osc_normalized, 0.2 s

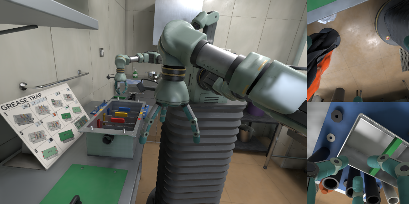R 485 -404 163, 1 1 -100, -21 -98 -1, 34, tips 0 -25 147, 21 13 146, -21 13 147. L 284 409 276, 0 0 -100, 0 -100 0, 142, tips 0 82 147, 71 -41 147, -71 -41 147. Base. Camera 382 790 492, -13 -94 -32, -99 11 7

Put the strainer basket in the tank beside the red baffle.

[0.018, -0.177, -0.110, 0.001, 0.006, 0.000, 0.52, 0.000, 0.000, 0.000, 0.000, 0.000, 0.000, 0.000, 0.000, 0.000, 0.000, -0.002, 0.001, 0.000, 0.000, 0.000, -1.00, 0.000, 0.000, 0.000, 0.000, 0.000, 0.000, 0.000, 0.000, 0.000, 0.000, 0.000, 0.000]
